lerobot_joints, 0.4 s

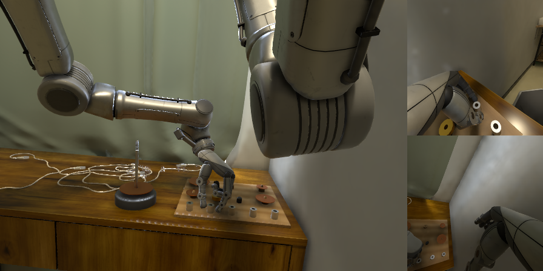R joints 34 -9 -33 113 -15 -115 35, 562 13 370, 0 0 -100, 100 0 0, 104, tips 9 -10 133, 25 112 135, 7 113 135, -11 113 131. L joints 21 28 -34 83 76 -72 -43, 498 146 28, -35 -13 -93, -29 96 -2, 14, tips 15 -29 134, 16 -72 135, 7 -47 80, -11 -43 71. Torso joints 888. Camera 26 -244 323, 72 67 -18, 68 -73 7
{"right_j1.pos": 33.6, "right_j2.pos": -9.3, "right_j3.pos": -32.7, "right_j4.pos": 113.0, "right_j5.pos": -14.8, "right_j6.pos": -115.4, "right_j7.pos": 35.5, "right_grip.pos": 100, "right_thumb_x.pos": 8.8, "right_thumb_y.pos": -9.9, "right_thumb_z.pos": 133.1, "right_index_x.pos": 24.9, "right_index_y.pos": 112.2, "right_index_z.pos": 134.9, "right_middle_x.pos": 6.5, "right_middle_y.pos": 112.7, "right_middle_z.pos": 135.3, "right_ring_x.pos": -11.4, "right_ring_y.pos": 113.1, "right_ring_z.pos": 131.4, "left_j1.pos": 21.0, "left_j2.pos": 27.7, "left_j3.pos": -33.8, "left_j4.pos": 82.8, "left_j5.pos": 76.3, "left_j6.pos": -71.5, "left_j7.pos": -43.1, "left_grip.pos": 13, "left_thumb_x.pos": 15.1, "left_thumb_y.pos": -29.4, "left_thumb_z.pos": 133.9, "left_index_x.pos": 16.4, "left_index_y.pos": -72.1, "left_index_z.pos": 135.5, "left_middle_x.pos": 6.9, "left_middle_y.pos": -46.8, "left_middle_z.pos": 80.4, "left_ring_x.pos": -11.1, "left_ring_y.pos": -43.2, "left_ring_z.pos": 71.4, "t1.pos": 888.1}

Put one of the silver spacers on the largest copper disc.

{"right_j1.pos": 33.6, "right_j2.pos": -9.3, "right_j3.pos": -32.7, "right_j4.pos": 113.0, "right_j5.pos": -14.8, "right_j6.pos": -115.4, "right_j7.pos": 35.5, "right_grip.pos": 100, "right_thumb_x.pos": 8.8, "right_thumb_y.pos": -9.9, "right_thumb_z.pos": 133.1, "right_index_x.pos": 24.9, "right_index_y.pos": 112.2, "right_index_z.pos": 134.9, "right_middle_x.pos": 6.5, "right_middle_y.pos": 112.7, "right_middle_z.pos": 135.4, "right_ring_x.pos": -11.4, "right_ring_y.pos": 113.0, "right_ring_z.pos": 131.4, "left_j1.pos": 21.0, "left_j2.pos": 27.7, "left_j3.pos": -33.8, "left_j4.pos": 82.8, "left_j5.pos": 76.3, "left_j6.pos": -71.5, "left_j7.pos": -43.1, "left_grip.pos": 4, "left_thumb_x.pos": 15.6, "left_thumb_y.pos": -35.3, "left_thumb_z.pos": 133.9, "left_index_x.pos": 16.5, "left_index_y.pos": -63.4, "left_index_z.pos": 135.6, "left_middle_x.pos": 6.8, "left_middle_y.pos": -46.9, "left_middle_z.pos": 81.0, "left_ring_x.pos": -11.2, "left_ring_y.pos": -43.3, "left_ring_z.pos": 71.5, "t1.pos": 888.1}
